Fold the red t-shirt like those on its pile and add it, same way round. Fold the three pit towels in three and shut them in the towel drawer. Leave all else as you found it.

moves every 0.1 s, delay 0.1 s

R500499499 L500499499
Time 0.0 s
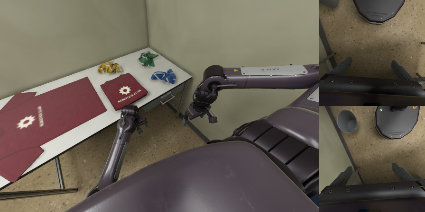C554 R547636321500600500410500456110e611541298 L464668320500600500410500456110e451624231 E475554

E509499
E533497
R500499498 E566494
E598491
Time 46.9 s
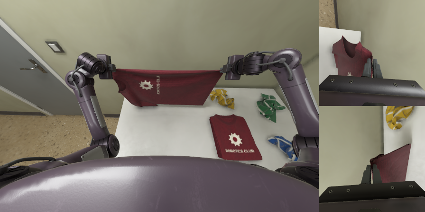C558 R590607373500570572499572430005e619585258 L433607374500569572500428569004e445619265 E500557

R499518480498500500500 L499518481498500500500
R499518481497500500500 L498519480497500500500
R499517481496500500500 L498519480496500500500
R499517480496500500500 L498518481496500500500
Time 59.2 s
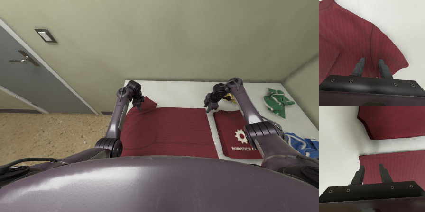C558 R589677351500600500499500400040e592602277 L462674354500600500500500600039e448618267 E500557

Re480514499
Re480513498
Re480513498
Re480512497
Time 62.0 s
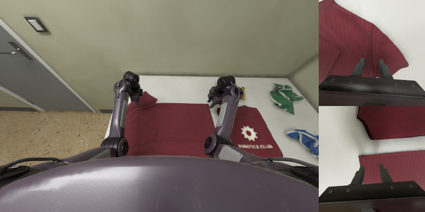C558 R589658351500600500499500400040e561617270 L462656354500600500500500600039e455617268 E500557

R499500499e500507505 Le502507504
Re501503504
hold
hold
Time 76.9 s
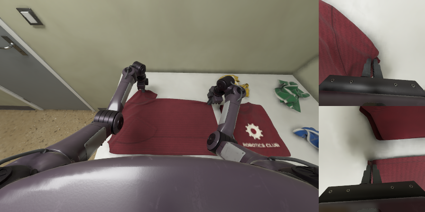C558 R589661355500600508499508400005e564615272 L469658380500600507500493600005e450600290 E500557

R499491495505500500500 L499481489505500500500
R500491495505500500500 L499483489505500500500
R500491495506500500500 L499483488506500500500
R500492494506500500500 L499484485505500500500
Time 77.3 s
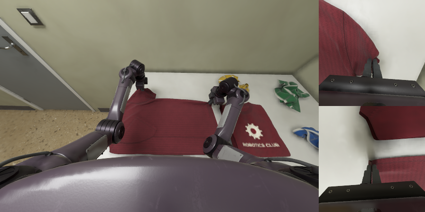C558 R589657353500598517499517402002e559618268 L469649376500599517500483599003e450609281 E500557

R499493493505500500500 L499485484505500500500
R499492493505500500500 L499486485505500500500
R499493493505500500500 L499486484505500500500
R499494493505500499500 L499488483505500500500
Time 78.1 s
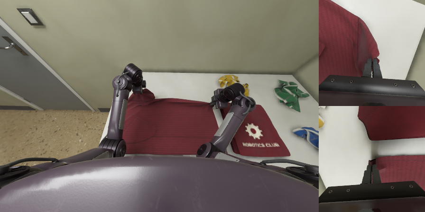C558 R589652348500595532499532405002e553621261 L469638362500595530500470595003e452618267 E500557

R500496491504500500500 L499492481504500500500
R500496492505500500500 L499493480504500501500
R499496492505500500500 L499494480504500500500
R500496491504500500500 L499494480504500500500
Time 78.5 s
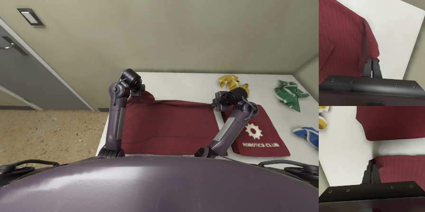C558 R589651344500592539499539408002e549622257 L469635353500593538500462593003e451623256 E500557

R500497491504500500500 L500495480504500500500
R499497492505500500500 L499496479505500500500
R500498491505500500500 L499497479505500500500
R500498490504500500500 L500497479504500499500
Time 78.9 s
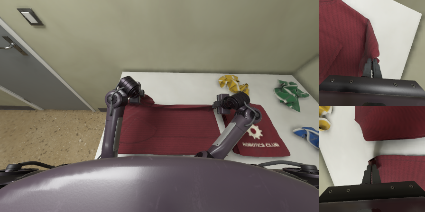C558 R589650341500589545499545411002e547623252 L469633344500590544500456590003e448625246 E500557

R499498492504500500500 L499498481503500499500
R499498496 L499499489502500500500
R500499498 L500499496
hold
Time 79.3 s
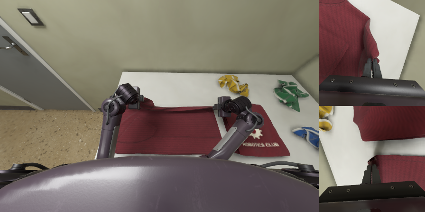C558 R589650339500588548499548412002e546624250 L469632339500588547500453588003e445626241 E500557

hold
hold
hold
hold
R500499498
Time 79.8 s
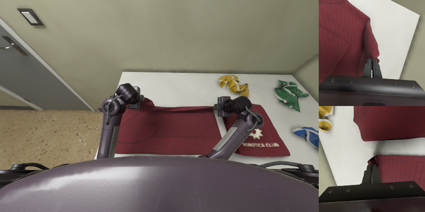C558 R589650339500588548499548412002e546624250 L469632339500588547500453588003e445626241 E500557

hold
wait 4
L499500500
R500499500 B499500500
R500499502 L499499501 B498500500
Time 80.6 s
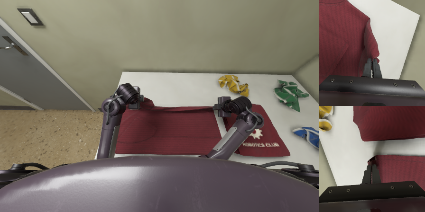C558 R589650339500588548499548412002e546624250 L469632340500588547500453588003e445626241 E500557

R499498503 L499499503 B496500500
R499498504 L500499505 B494500500
R500499505 L500499506 B493500500
R500499507 L500499507 B492500500
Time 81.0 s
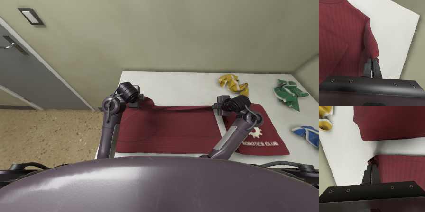C558 R589650341500588548499548412002e547624250 L469632342500588547500453588003e446626243 E500557

R500499509 L499499509 B490500500
R500498510 L499500510 B489500500
R500498511 L499499510 B488500500
R500498512 L499499512 B487500500
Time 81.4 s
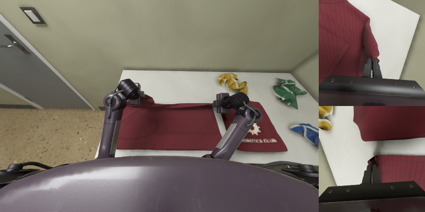C558 R589650346500588548499548412002e553624251 L469632347500589547500453589003e446625247 E500557

R499499513 L500499513 B486500500
R499499514 L500499514 B486500500
R500498514 L500499515 B485500500
R500498515 L499499515 B484500500
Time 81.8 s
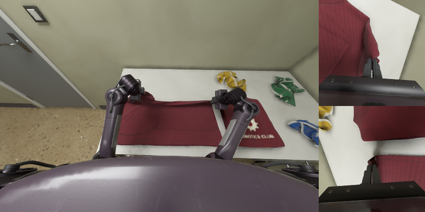C558 R589650353500588548499548412002e559624253 L469632353500589547500453589003e446624253 E500557

R499498515 L499499515 B484500500
R499498515 L499499515501500500500 B484500500
R500499515 L499499515 B484500500
R500499515 L499499515 B484500500
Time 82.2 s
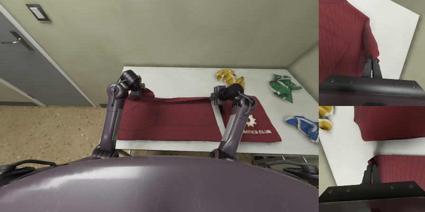C558 R589650360500588548499548412002e565623256 L469632361500588547500453588003e445622259 E500557

R499498515 L500499515 B484500500
R499498514 L500499514 B484500500
R499499513 L499499513 B485500500
R500498513 L499499513 B486500500
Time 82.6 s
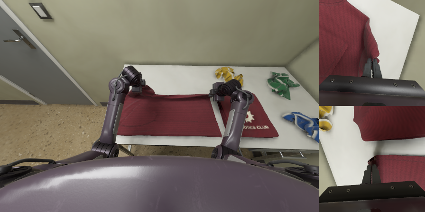C558 R589650366500588548499548412002e568621260 L469632367500588547500453588003e444620265 E500557

R500499512 L499499512 B487500500
R499499511 L499499511 B488500500
R499499510 L499499510 B489500500
R499498509 L499499509 B490500500
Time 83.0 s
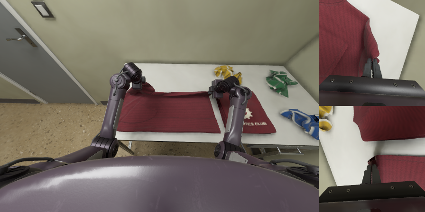C558 R589650372500588548499548412002e571619264 L469632372500588547500453588003e444618269 E500557

R500498507 L499499507 B492500500
R499498505 L499499505 B493500500
R499499504 L499500504 B495500500
R499499503 L499499503 B496500501
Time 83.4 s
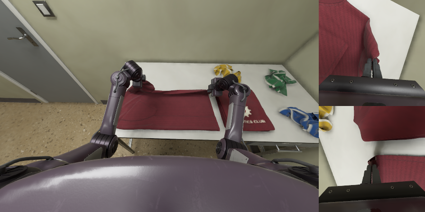C558 R589650375500588548499548412002e573617266 L468632376500588547500453588003e443616272 E500557

hold
L500499500
hold
hold
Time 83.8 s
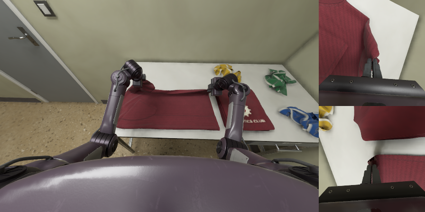C558 R589650376500588548499548412002e573617266 L469632377500588547500453588003e443615272 E500557

hold
hold
hold
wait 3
R500498495502500500500 L499499491502500500500
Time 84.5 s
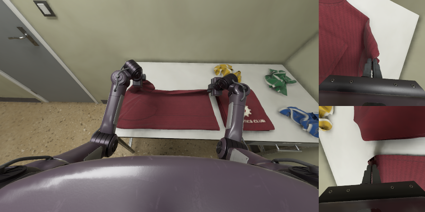C558 R589650376500588548499548412002e573617266 L469632376500588547500453588003e443615272 E500557

R500497491504500499500 L499499482504500500500
R500497489504500499500 L499498478505501500500
R500497490504500500500 L499498478505501500500
R499498492504499500500 L499500480504500499500
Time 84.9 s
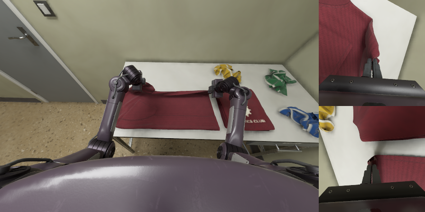C558 R589649372500585553499553415002e573620261 L469632368500585553501447585003e439620264 E500557

R499499492504499500500 L499502481504500499500
R500500491505500500500 L499503481504500500500
R500501491505500500500 L498504480504500500500
R500501491505500500500 L498505480505500500500
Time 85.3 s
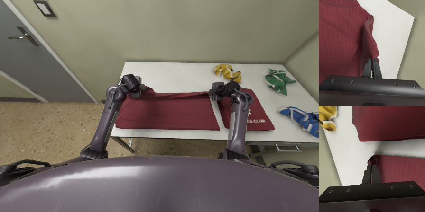C558 R589649369500582557499557418002e573621255 L469633361500582557501443582003e434622257 E500557

R499501492504500500500 L499505480505500500500
R499501492504500499500 L499506480503500500500
R499502492 L499508481502500499500
R499503492502500500500 L500509482502500500500
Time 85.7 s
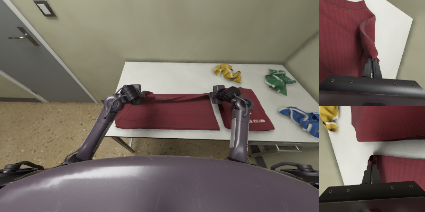C558 R589651366501578562500562422002e575623247 L469636352500578562500438578003e419620249 E500557

R500503493503500500500 L499509482502500500500
R500504492 L499510482
R499504492501500500500 L499511482501500500500
R500504493 L499512483
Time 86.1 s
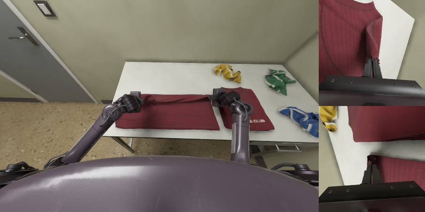C558 R589653363500577564500564423002e575624242 L469641344500577564500436577003e406615246 E500557

R500505493 L499513484
R500505494 L500514485
R500506494 L500515486
R500507494 L500516488
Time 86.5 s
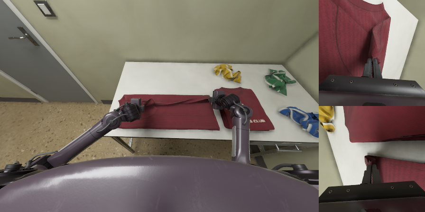C558 R589655360500577564500564423002e576624239 L468648338500577564500436577003e397608247 E500557

R500507495 L499518489
R500507496 L499519490
R500507496 L500519492
R500507497 L500519494
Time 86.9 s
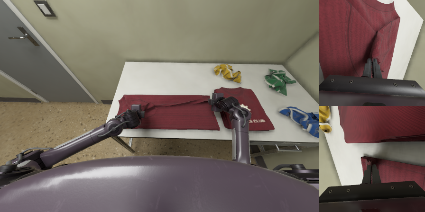C558 R590659359500577564500564423002e576624237 L468656334500577564500436577003e392602251 E500557

R500507498 L499518495
R499504498 L499511497
hold
hold
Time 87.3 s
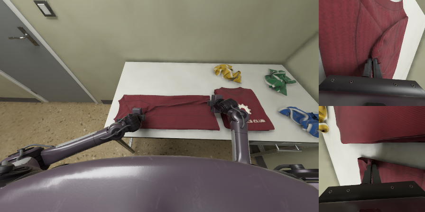C558 R589661358500576564500564424002e577624236 L468661333500577564500436577003e392601253 E500557

hold
R500500500
hold
R500499499
hold
R500499499500500500516 L500500498500500500515
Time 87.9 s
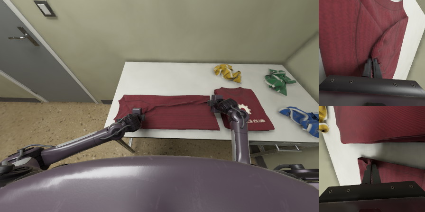C558 R590661358500576564500564424002e577624236 L468661333500577564500436577003e392601252 E500557

R500497499 L500498498
R500496498500500500534 L500497498500500500533
R499495498 L500496497
R499495497 L500496497
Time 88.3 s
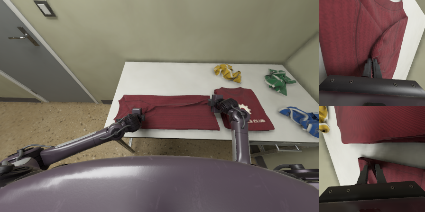C558 R590660358500576564500564424034e577624236 L468660332500577564501436577015e391601252 E500557

R500496497 L500495498
R500495497e496501501 L500495498
R500491496e494501501 L500492496
R500486494 L500486494
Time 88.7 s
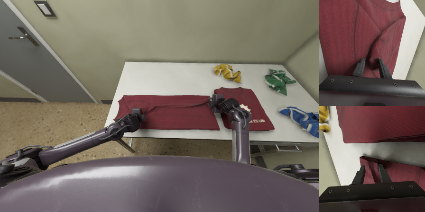C558 R590657357500577564500564423036e575624236 L468658332500577564501436577036e391601251 E500557

R499482492 L500482491
R499479491 L500479490
R500477490 L499477490
R500475490 L499476490
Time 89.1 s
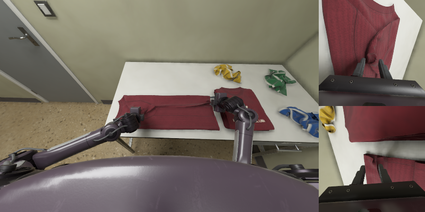C558 R589650354500576564500564424036e573624236 L468650328500577564500436577036e390600249 E500557

R500474489 L500474489
R500475490e485502516 L500476490
R500486494e489502513 L500486494
L500496498
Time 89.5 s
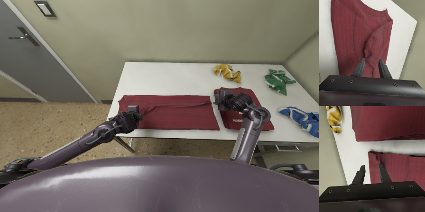C558 R589640350501576565500565424036e568625240 L468640325500577564500436577036e391603243 E500557

R500499500
hold
hold
R499501501499506503500 L501500503499494497500
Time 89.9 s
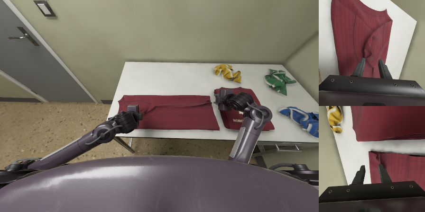C558 R590639350500577564500564423036e567625241 L468640324500577564500436577036e391603242 E500557

R498503504497512506503 L502502508497488494503
R498503505496514507500 L502504510496487493500
R498503505496514506500 L502504511496487493500
R498502505496514506500 L502503510496486494500
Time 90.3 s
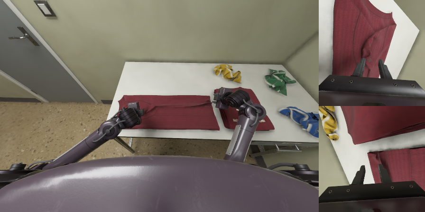C558 R589641352505580559479559422039e565625244 L469641329496580559480441578039e402613240 E500557

R498502504496514506500 L502502509497486494500
R498503504496514507500 L501502510497486493500
R498503505496514507500 L501503511496486493500
R497503505496514506500 L502503510496486494500
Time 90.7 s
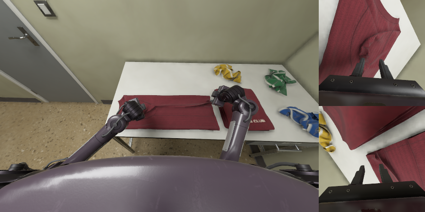C558 R588642354508584553459552425039e564625247 L469642333493584554460448575039e408617242 E500557

R497503504497514506503 L502502510497486494503
R498502504497513506500 L502503510497487493500
R498502504496513506504 L502503509497487493504
R497502505496514507500 L502502509496486493500
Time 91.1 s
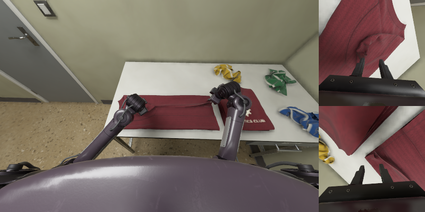C558 R587644357511588545437541434043e564624251 L471644339491588547438458566039e419621246 E500557

R497503505496514507500 L502502510496486494505
R497502505496514506500 L503503510497487494500
R497502504497513505500 L502503509497487494500
R498500501498508503500 L501501505498492496500
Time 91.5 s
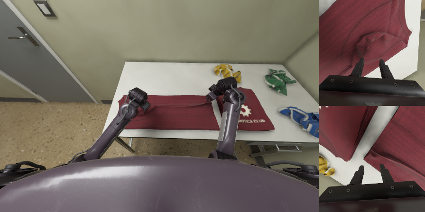C558 R586646359511592538421531448043e564623256 L472646343490591540421469553044e427622250 E500557

L500499501e510502499
R499499499 Le510503497
hold
Le509502499
